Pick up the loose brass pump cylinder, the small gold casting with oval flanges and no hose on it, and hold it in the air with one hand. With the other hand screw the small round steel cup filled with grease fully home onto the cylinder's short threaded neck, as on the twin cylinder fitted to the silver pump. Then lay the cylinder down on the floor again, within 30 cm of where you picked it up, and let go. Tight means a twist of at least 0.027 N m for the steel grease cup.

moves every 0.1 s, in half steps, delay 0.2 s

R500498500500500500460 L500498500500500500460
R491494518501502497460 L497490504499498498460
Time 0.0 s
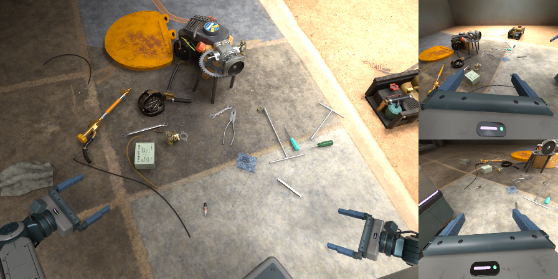C558 R615744326421545542546498589110e669641258 L438716340565530570570511430110e453652244

R479490547501504497460 L492480511497496495460
R462480584502508495500 L486466521496492491500
R450472615503512492460 L480456528495490489500
R442464634504518489460 L477444534495488485460
R439456645506522490464 L472434539493486481460
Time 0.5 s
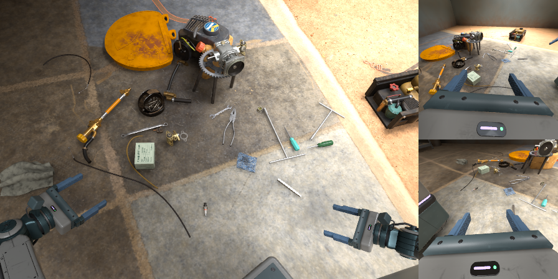C558 R610742337424547545549496587064e669642262 L436713342564529571573507432074e453651244

R441450650509524491500 L471426539492484479478
R445446653509526491500 L469422540491482478500
R450444655512528492500 L471420539493484477500
R455442655513530491500 L471418539492484475500
R460442657515534490500 L472418539492484475500
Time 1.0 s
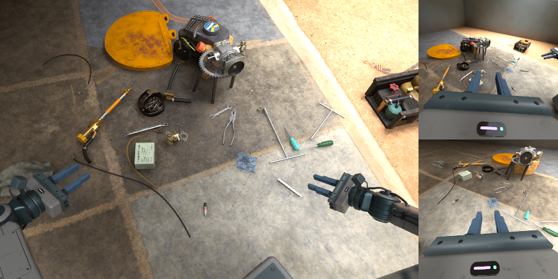C558 R598733367436549559562489578028e665646274 L430699351559525576580492440033e452650245

R465442658515536490500 L471416537491484473500
R471442660516538492500 L473416536493486472500
R475444660514542493500 L473416536493486472500
R481446662511544495500 L474420533493488472500
R482446661507548496500 L475422530492488471500
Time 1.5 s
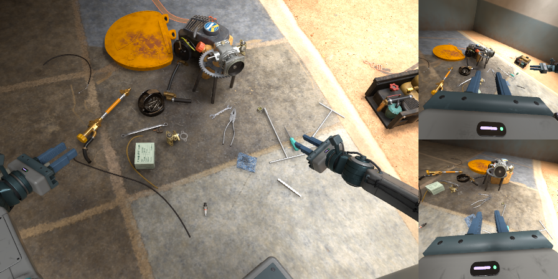C558 R592722399455546577578477559028e655653287 L425683358555519581582474450033e450648247

R487448661503552501500 L477424530493490472500
R489448660500556504500 L478428527491490473500
R488448658496560511500 L479434524492492475500
R484446656492564515500 L480438523493492477500
R480444647489566519500 L481442521494494479500
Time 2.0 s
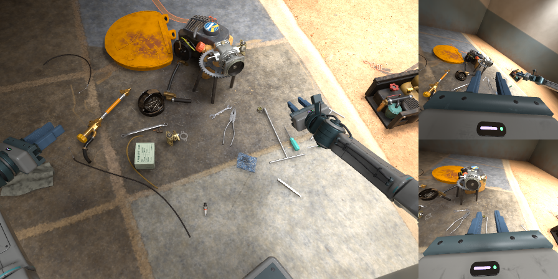C558 R589712432485543589593477527028e635660305 L420669365553514584579456458033e448644250

R473442637487566522500 L485446519495494480500
R465442618485564523500 L486450516495494480500
R461440600482558522500 L488454513495494482500
R455442576483550520500 L489460510496496484500
R455442558484542517500 L491466509498496487500
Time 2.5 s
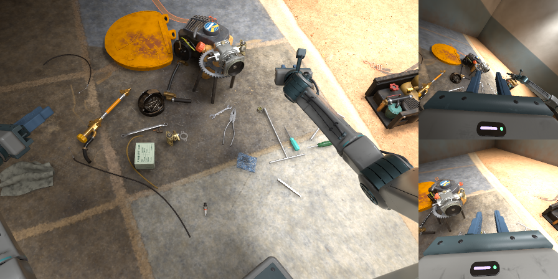C558 R584702459516551584599492486028e606655329 L417658369551511585574443464033e447641253

R458450541488534515500 L493470508499498489500
R466454530490526512500 L495474507497498490500
R475468517493518508500 L496478504
R485478510
hold
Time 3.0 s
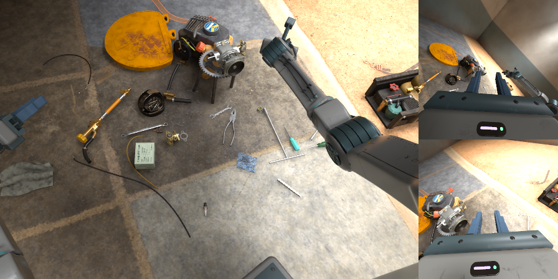C558 R577693468529561574593500464028e590644343 L415653371550509586570437466033e446639254

hold
hold
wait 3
R501494497 L501496497
R501492497
hold
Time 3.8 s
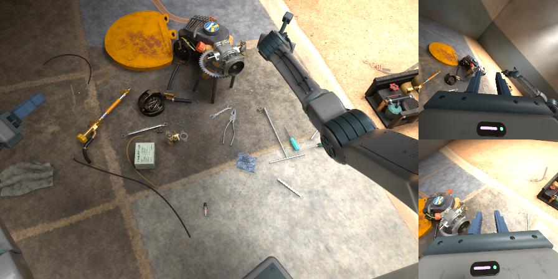C558 R576692469530562573592500462028e588643344 L415652371550509586569436466033e446639254

L501496497
hold
R501496497
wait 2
R501500497 L501500497
R501506497e495508503 L501506497e498508501
R499516498e495518503 L501516497e498518501
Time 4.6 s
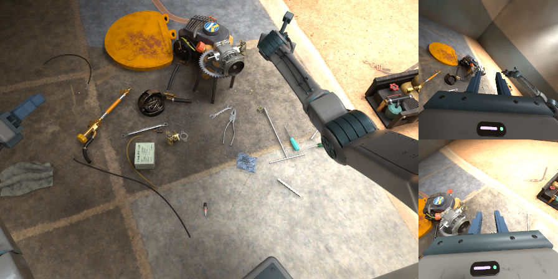C558 R576692468530561573592500462028e588643343 L415652371550509586569436466033e446639254

R499526498e495528503 L499526498e499530503
R500534500e496538502 L499536498e499538503
R500542500e496546502 L499544498e499546503
R502550499e496552502 L501554497e499552503
R501560497e493552504 L501562497e499552503
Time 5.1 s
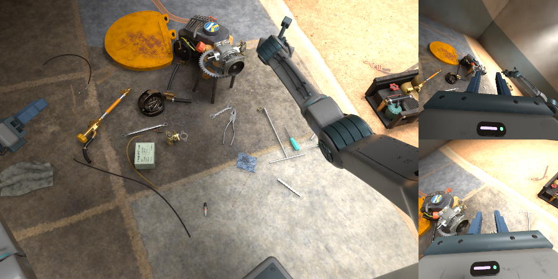C558 R576698468530562573592500462028e588649344 L415658371550509586569436466033e446646254

R501562497e493550504 L502564499e497550504
R499558498e493550504 L500558500e497550504
R499556498e493552504 L500556500e497552504
R499554498e495554503 L499554498e499554503
R499554498e495554503 L501554497e499554503
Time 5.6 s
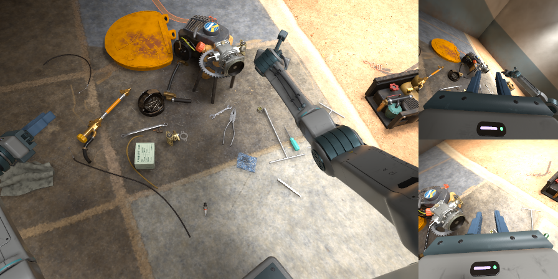C558 R576710468530562573592500462028e588660344 L415671371550509586569436466033e446656254

R500550500e496554502 L501552497e498554501
R500550500e496554502 L501552497e499554503
R502552499e496554502 L499554498e499554503
R501552497e496554502 L499554498e499554503
R501550497e496554502 L499552498e499554503
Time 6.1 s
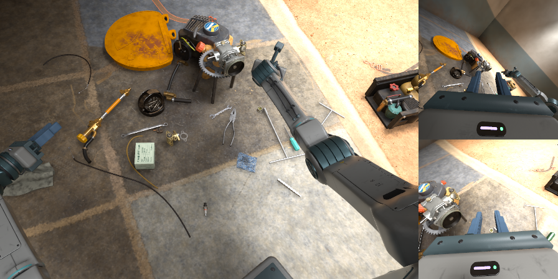C558 R576722468530562573592500462028e588671344 L415682370550509586569436466033e446668254

R499552498e496554502 L502552499e499554503
R499552498e496554502 L502552499e499554503
R500552500e496554502 L502552499e499554503
R500554500e496554502 L499554498e499554503
R500552500e496554502 L499554498e498556501
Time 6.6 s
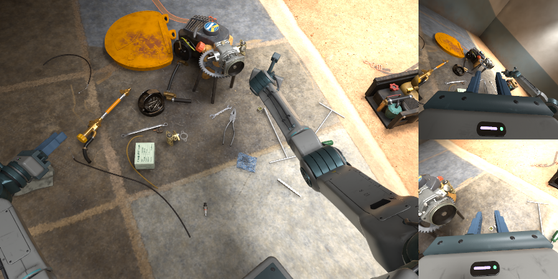C558 R576733468530562573592500462028e588683344 L415694371550509586569436466033e446679254

R501554497e496556502 L499556498e498556501
R501552497e498556501 L500554500e499556503
R501554497e496556502 L502554499e499556503
R500552500e496554502 L502552499e499556503
R500552500e496554502 L501554497e500556500
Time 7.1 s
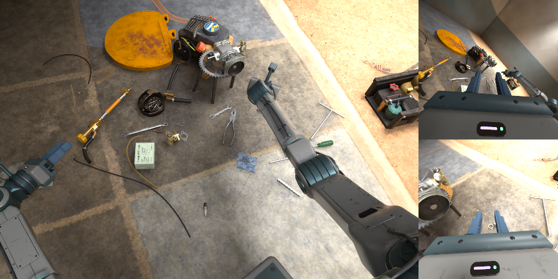C558 R576745468530562573592500462028e588694344 L415705371550509586569436466033e446690254

R500552500e496554502 L499554498e498554501
R499552498e496554502 L499554498e498554501
R499552498e496554502 L500554500e499554503
R499550498e498554501 L500552500e501554502
R502552499e498554501 L500552500e501554502
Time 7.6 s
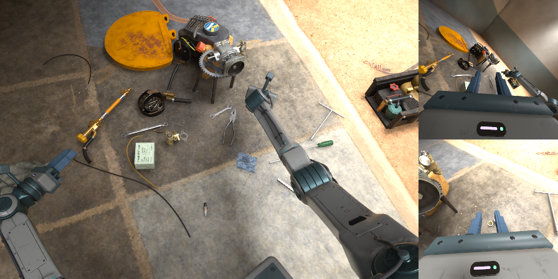C558 R576756468530562573592500462028e588705344 L415717370550509586569436466033e446702254

R502552499e498554501 L500552500e500554500
R502550499e498554501 L501552497e500556500
R500550500e498554501 L501552497e500556500
R500550500e498554501 L501552497e500556500
R500550500e498554501 L500552500e498554501
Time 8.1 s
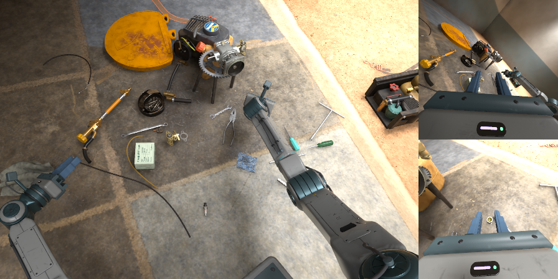C558 R576767468530562573592500462028e588717344 L415728370550509586569436466033e446713254

R500546500e498556501 L500548500e500556500
R499540498e502556499 L500540500e500556500
R499530498e502546499 L500530500e500546500
R500520500e500532500 L499522498e500532500
R500510500 L499512498
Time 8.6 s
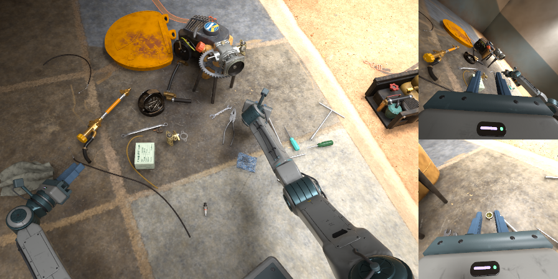C558 R576777468530562573592500462028e588728344 L415737371550509586569436466033e446724254

hold
hold
hold
R502506504
R504514509
R506524513
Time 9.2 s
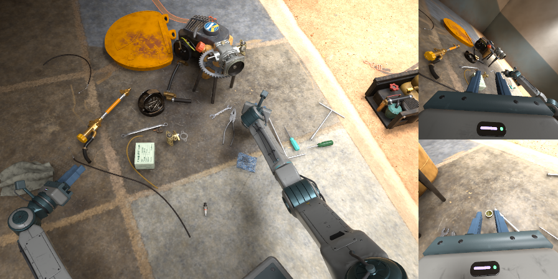C558 R576778468530561573592500462028e588730344 L415739370550509586569436466033e445726254

R507528514 L502498499
R507528514500498500500
R505524515
R505522511
R504518509
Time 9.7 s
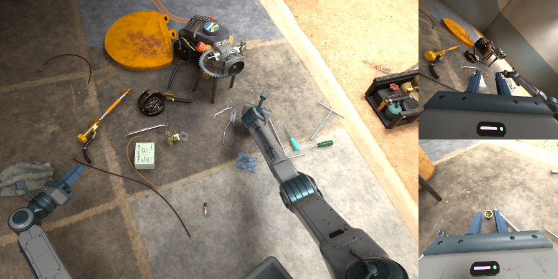C558 R577784471530561573593500462028e585725348 L415739370550509586569436466033e446726254

R503514505
R503508505
hold
R500500500
hold
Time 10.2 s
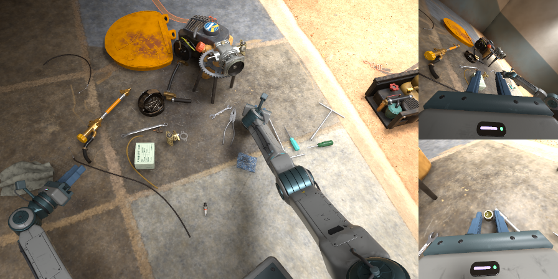C558 R578788473530561573593500463028e581720351 L415739370550509586569436466033e446726254

hold
hold
hold
R502496499500500500487
hold
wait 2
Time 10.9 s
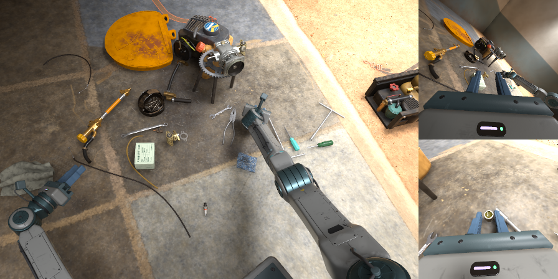C558 R578788473530561573593500463028e581719352 L415739370550509586569436466033e446726254

hold
hold
R500488496
R502474490
R499448480501500502500
R489416470501498506500
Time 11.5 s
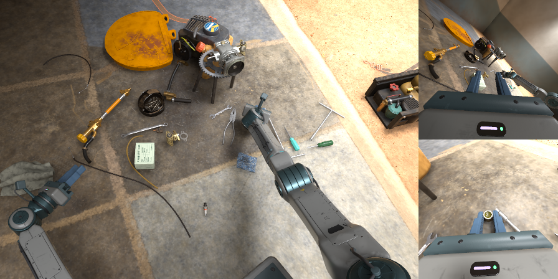C558 R578788473530562573593500463021e582721350 L415739370550509586569436466033e446726254

R464400460499496512500
R419406460496492522500
R379424464492490533500
R349444471489488541500
R334454474487486545500
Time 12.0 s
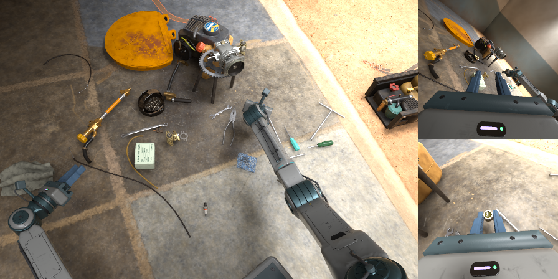C558 R571772467523564573593507465021e590732342 L415739370550509586569436466033e446726254

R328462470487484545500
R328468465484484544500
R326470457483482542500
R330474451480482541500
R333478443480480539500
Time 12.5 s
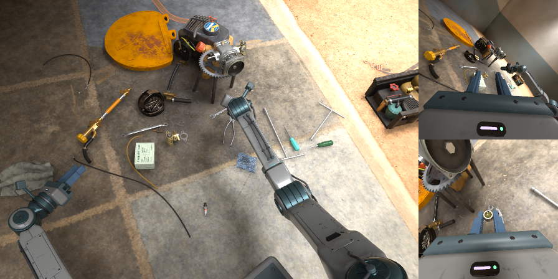C558 R538765461496574567591531471021e578730342 L415739370550509586569436466033e446726254

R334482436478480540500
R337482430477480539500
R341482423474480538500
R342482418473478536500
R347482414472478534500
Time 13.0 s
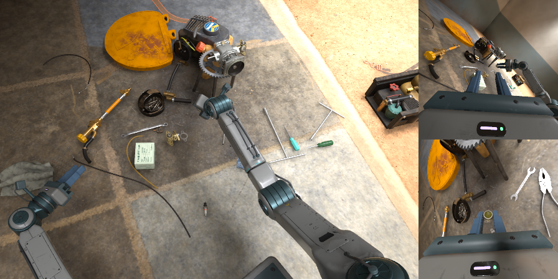C558 R505762449467578554583551477015e566727341 L415739370550509586569436466033e446726254

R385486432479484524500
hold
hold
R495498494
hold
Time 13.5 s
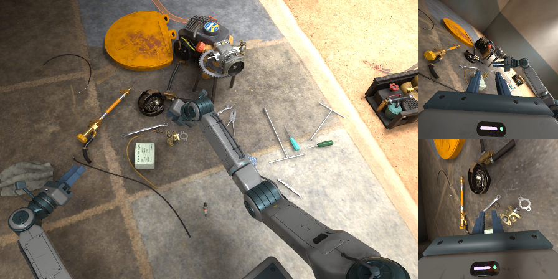C558 R481759436448577538575562477015e557725339 L415739370550509586569436466033e446726254

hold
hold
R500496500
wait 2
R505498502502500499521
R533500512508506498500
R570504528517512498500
